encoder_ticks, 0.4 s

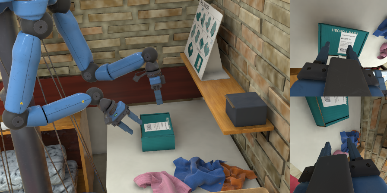R joints -26 -29 126 -21 -57 -60, 399 -134 159, 71 2 -71, 71 2 71, 50. L joints -17 13 101 4 -104 19, 519 66 184, 15 -12 -98, 0 -99 12, 52. Torso joints 745. Base. Camera 445 -1567 946, 0 91 -41, 100 -3 -6
1754,1723,3480,1813,1403,1361,50,1856,2201,3199,2095,859,2260,52,745,0,0,2048

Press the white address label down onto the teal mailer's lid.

1754,1723,3479,1813,1403,1361,50,1879,2208,3209,2106,857,2240,60,745,0,0,2048
